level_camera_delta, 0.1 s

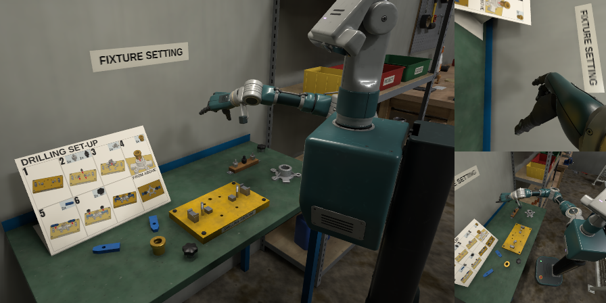R -48 413 1251, -18 70 69, -98 -21 -5, 72, tips 15 -12 123, 15 105 124, 6 43 75, -10 40 67, -21 39 60. Base. Camera 678, 0 42 91, 100 0 0

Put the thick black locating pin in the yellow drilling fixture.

R545512529490523492501t500500500i500500501m500501500r500500500l500500500 B500500500
